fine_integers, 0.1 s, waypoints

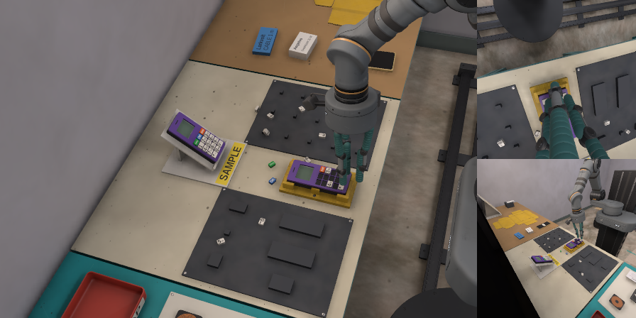R 369 -58 846, -10 18 -98, -50 84 20, 25. Camera 265 735 1830, 27 -59 -76, -94 -34 -7
36868,-5783,84632,8094,-29677,-3054,2526

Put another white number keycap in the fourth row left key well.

39486,-10176,84632,10498,-29197,-2536,2530
